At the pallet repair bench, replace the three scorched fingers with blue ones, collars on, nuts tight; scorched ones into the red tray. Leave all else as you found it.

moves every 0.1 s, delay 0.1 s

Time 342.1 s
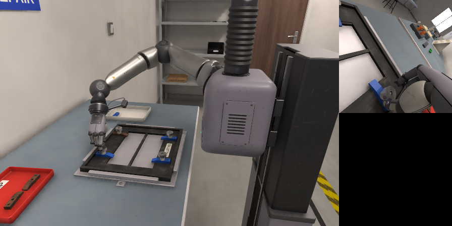C523 R447604412500600500504500400010t511524604i513556605m505538553r491536547e499534476

Rt499500500i500499500
R500498499t500498500i500501500
Rt500497500i500503500
R500496500t501497500i500503500
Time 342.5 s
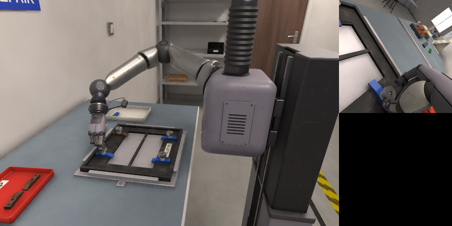C523 R447604412500600500504500400013t510522604i513558605m505538553r491536547e499533476

R501494500t501493500i500506500m500499502r500499502
R501491499t501494500m500500505r500499504
R501487500t501496500i499502500m500500505r500498505
R502483506500502500500t501498500m500500505r500499505
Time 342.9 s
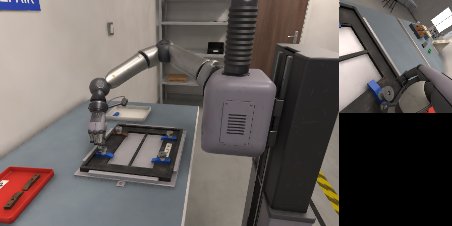C523 R447602412500600500504500400021t511516604i513563605m505537556r491535550e500533476

R503480515500504500500t501499500m500500504r500499504
R506482530500508500500m500499504
R508487544500511500500m500500502
R510492555500513500500m500500501r500500501
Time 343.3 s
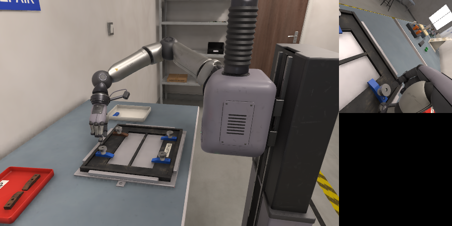C523 R448596418500600500498500400022t512515604i512563605m505537561r491533555e503531479

R511497561500514499500m500500501
R511501562500515499500
R511504559501514500500
R509506549501512500500
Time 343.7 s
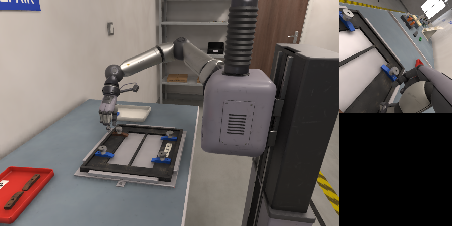C523 R451595438500600499483499401022t512515604i512563605m505536562r491533555e516532488

R507506536501509500500
R504505521
hold
hold
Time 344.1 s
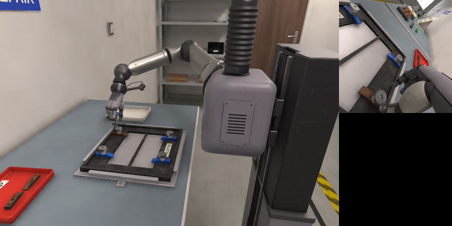C523 R453597449500600500473500404022t512515604i512563605m505536562r491533555e524535493

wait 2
R500503499t500501500i500499500
R501507498
R501512498
R501515498
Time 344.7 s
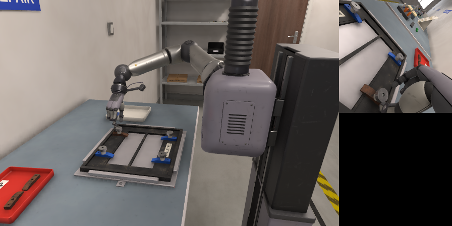C523 R453598450500600500473500404021t512516604i512563605m505536562r491533555e525535493

R500514499
R500511499
hold
hold
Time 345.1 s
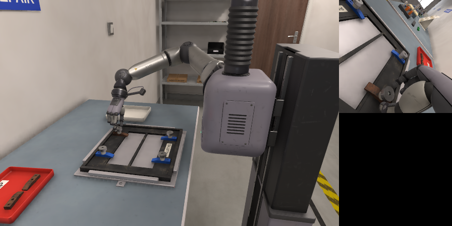C523 R453603449500600500473500404021t512516604i512562605m505536562r491533555e524537493

hold
hold
R500500499500499500500t500504500i500496500
R500500499500497500500t500505500i500495500
R500499499500496500500i500495500
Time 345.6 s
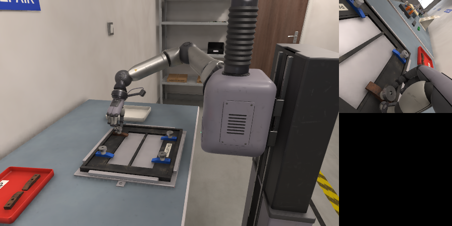C523 R453604449500600500474500404018t512518604i512561605m505536562r491533555e523537493

R500499499500495500500t500504500i500495500
R501499499500495500500t500504500i500495500
R501499499500495500500t500504500i500499500
R501499499500494500500t501502500i501495499
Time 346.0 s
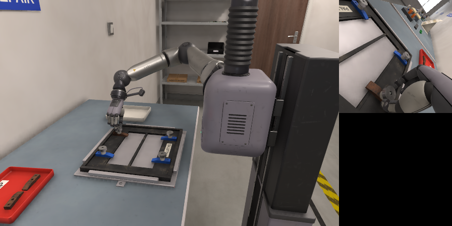C523 R453604449500600500479500402012t512522605i512557606m505536562r491533555e522537493

R500500499500490500500t501508498i502490497m500500498r500501498
R501500499500482500500t501513496i502484495m500500497r500500497
R501500499500471500500t501514496i502483495
R501499499500457500500t501514496i503483495m500500497r500500498
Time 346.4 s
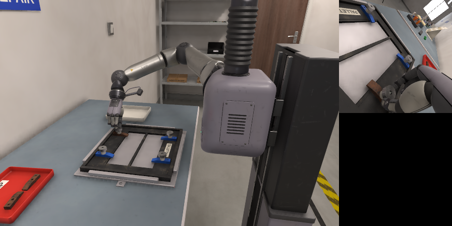C523 R453604449500600500492500400010t513523604i512556605m505537560r491534553e520537492

R501499499500445500500t501514495i503483494r500500498
R501499499500436500500m500500497r500500498
R501499499500433500500i503482494r500500498
R501499500500432500500t502514496m500500497r500501498
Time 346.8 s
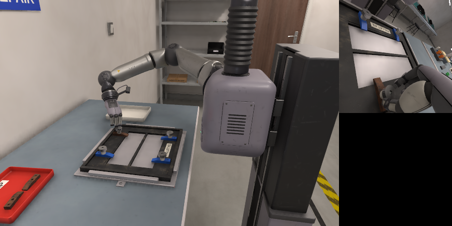C523 R453604449499600500548500412010t512524604i512556605m505537557r491534551e509538486

R501499500500431500500
R501499500501431500500i503483494m500500498r500501498
R501499501501431500500
R500499501501431500500m500501498r500501498
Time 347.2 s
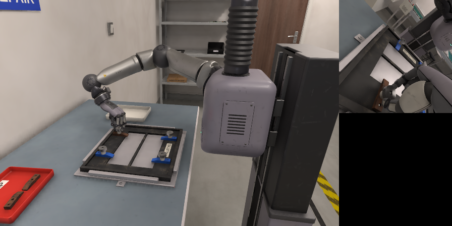C523 R453604449499600499595500469010t512523604i512555605m506537554r491535549e497538476

R500499501501431500500e489484480
R500499501501431500500
R500499501501431500500
R499499501501431500500
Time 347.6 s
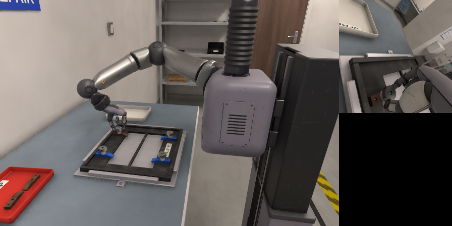C523 R453604449500600499591500542010t512523604i513555605m506538553r491536547e493534469

R499499501500431500500
R499499501500431501500
R499499500500431501500
R499499500500431501500
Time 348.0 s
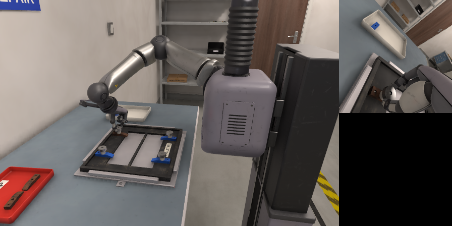C523 R453604449501600500537500593011t512523604i513554605m506538553r491536547e495528470

R499499499500431501500
R499499499500431500500
R499499499500431500500
R499499498499431500500
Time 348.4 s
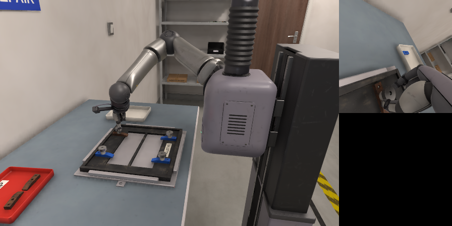C523 R453604450501600500464500593011t512522604i513554605m506538553r491536547e504524476

R499499498499430501500t503517495i503486496e555514540
R500499497499430501500
R500499497499433501500t502515496i502487496
R500499497500446501500t502516495i501485495
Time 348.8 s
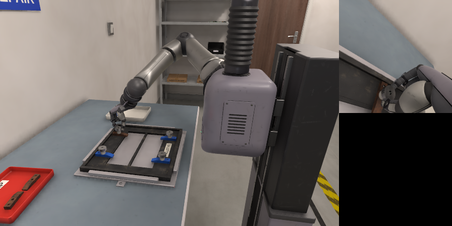C523 R453604450501600500410501544011t513523604i514554605m506538553r491536547e519527488

R500499496500461502500t502513496i501487496r500501500
R500498497500478501500t502511497i502488497
R500498497500489501500t501509498i502490497
Rt501511497i502488496
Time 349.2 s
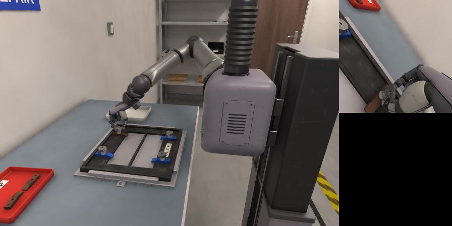C523 R453604450500600500400500503011t513523604i512555605m506538553r491537547e530531494

Rt501513497i502486496
Rt501515496i502485495
R501499498t501516495i503484495
R501499498500502500500t500508498i501492498
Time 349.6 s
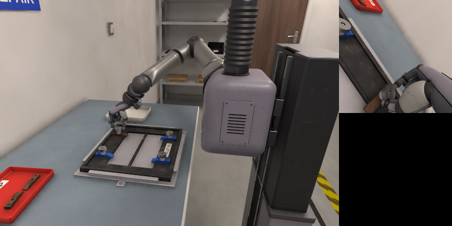C523 R453604450500600500400500501010t513523604i512555605m506538553r491537547e531531494

R501499498500504500500t500499500i500499500
R500499498500507500500t501498500i500501500
R500499499500510500500t501497500i500502500
R500499499500518499500t501496500i500503500
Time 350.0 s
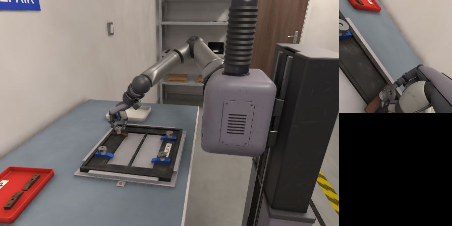C523 R453604449500600500400500505014t512521604i512557606m506538553r491537547e530531494

R500500499500529499500t500496500i500504500
R500500499500543499500m500499502r500499502e467489484
R500500499501556500500m500500505r500499504
R500499499501566500500m500500506r500499504
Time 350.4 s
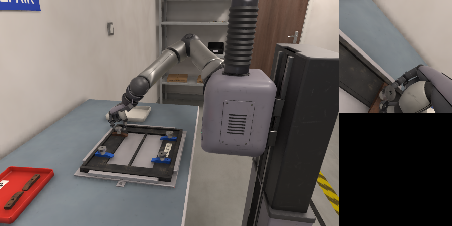C523 R453604449501600499407501537019t513517604i512561605m506537554r491536548e525528491

R500499498501571501500m500500505r500499504
R500498498501572501500m500500504r500499504
R500499498501572501500m500500502
R500499498501572500500m500500502r500499503e461508469
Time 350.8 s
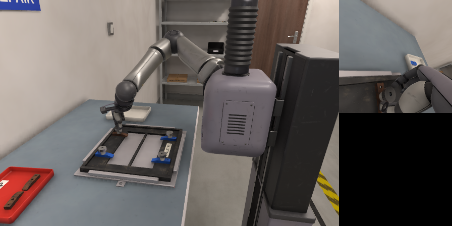C523 R453604450501600499459501591020t513517604i512561606m506537560r491535553e508524480

R501499498501573500500
R501499498501573500500
R501499498501573500500m500500501
R501499498500572500500
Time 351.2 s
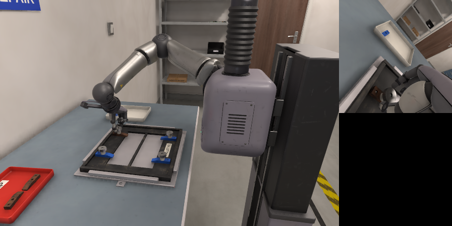C523 R453604450500600500537500593020t513517604i512561606m506537562r491534556e497527471

R501499498500572500500
R501499499500572500500
R500499499500573500500
R500499499500573500500
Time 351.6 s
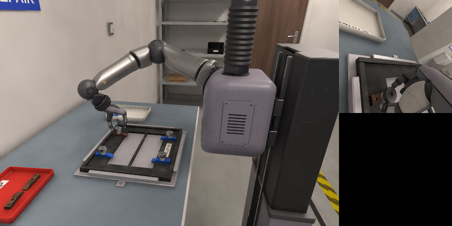C523 R453604449499600500592501539020t513517604i512561606m506537562r491534556e493532468

R501499499500573500500
R501499499500572499500
R501499499500572499500
R500499499500573499500
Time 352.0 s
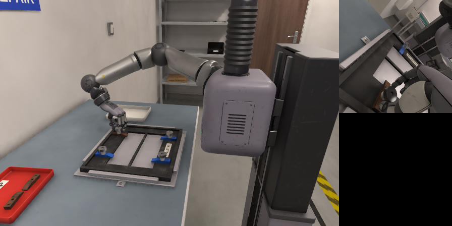C523 R453604449499600500592501461020t513517604i512561606m506537562r491534556e496535473

R501499499500573500500
R501498499499573500500
R501498499499573500500
R501498499499573500500
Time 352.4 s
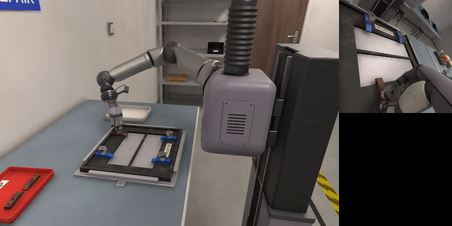C523 R453604450499600501536501407020t513517604i512561606m506537562r491534556e507535484

R501499498499573500500
R500498497499564500500
R500498497498548501500e532495510
R499498497498530501500
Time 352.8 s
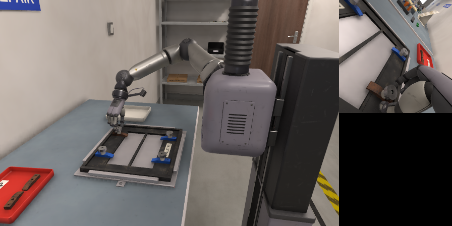C523 R453604450500600501462501407020t513517604i512562606m506537562r491534556e523533492

hold
R500499499
R500499499500502500500
hold
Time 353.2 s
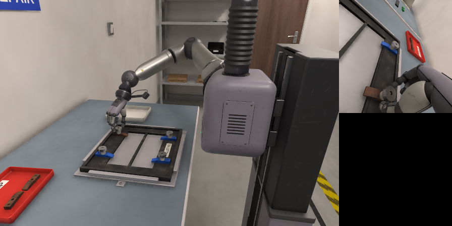C523 R453603449500600500446500416020t513517604i512562606m506537562r491534556e528532493

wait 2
R500500500500499500500t500504500i500495500
R500500500500497500500t500505500i500494500
R501500499500496500500i501494500
R500499499501495500500t500504500
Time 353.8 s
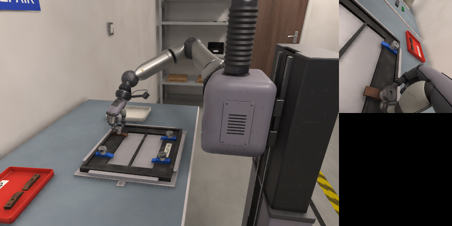C523 R453604449500600500446500416015t513519604i512558606m506537562r491534556e528532494

R501499499500493500500t500503500i500499499
R501499499500489500500t500503500
R501500499500480500500t499500500i500497499
R500500499501469500500t500506498i501490498m500500499r500500499
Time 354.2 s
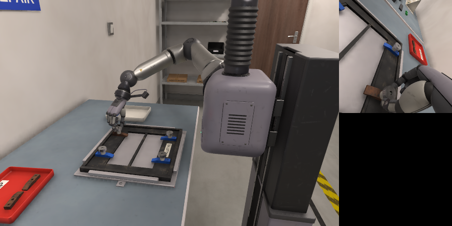C523 R453604449500600500452500412012t513523604i513558605m506537562r491534556e527533493

R500500499501454500500t501512496i502484496m500500497r500500497
R500499499500441500500t501515495i503481494
R500499499500432500500t501514496m500500497
R500499499499427500500m500500497r500500498
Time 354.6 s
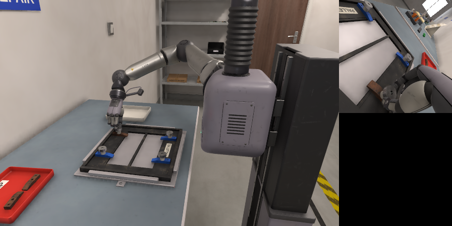C523 R453604449500600501493501400009t513525604i512556605m506537560r491534553e519535491

R501499499499426500500r500500498
R501499499499426499500m500500497r500500498
R501499499500426499500r500500498
R501499499500426499500
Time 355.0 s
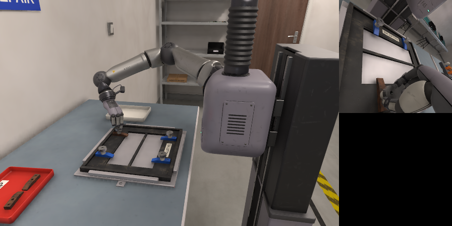C523 R453604449499600500566501425009t513525604i512556605m506537557r491534551e503536481

R501499499501426500500m500500498r500501498
R501499500500427500500
R501499500500427500500
R500499500500427500500m500501499r500501498e495481485
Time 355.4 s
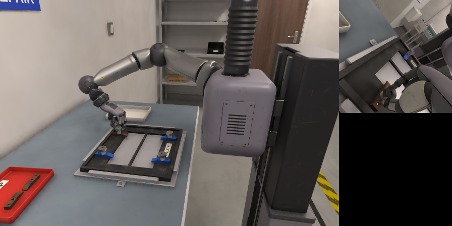C523 R453604449499600500600501497009t513524604i512555605m506537554r491535549e494535471

R500499500501426500500
R500499500501426500500
R500499500501426500500
R500499500500426500500
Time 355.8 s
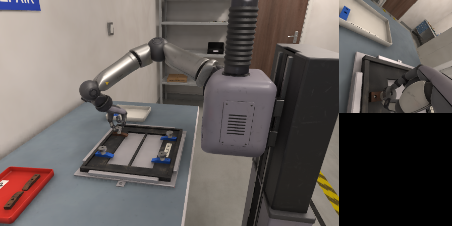C523 R453604449500600500572501570010t513524604i513555605m506538553r491536547e494529468

R500499500500426500500
R500499499500426500500
R500499499500427500500
R500499499500427500500
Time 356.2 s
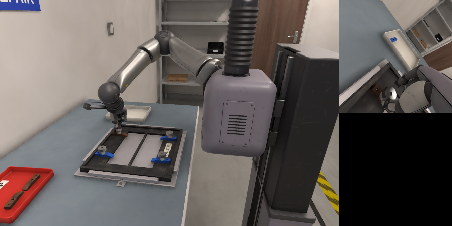C523 R453604449500600500499500600010t513523604i513554605m506538553r491536547e500524472

R500499499500426500500
R500499498500426500500i503485495r500501500
R500499498500426500500
R500499498500429501500t500517494
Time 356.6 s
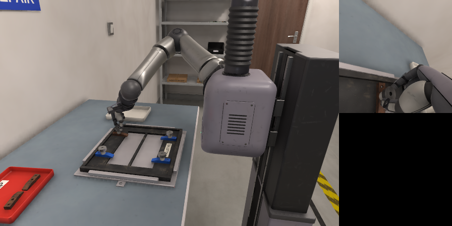C523 R453603450501600500427501568011t513523604i513554605m506538553r491536547e514523484

R500499498500443502500
R500499498500459502500e529513515
R500499498500477501500
hold
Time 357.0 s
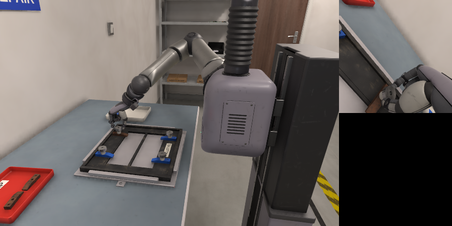C523 R453603449500600500400500509010t513524604i514554605m506538553r491536547e528528492

Rt502516496
hold
hold
hold
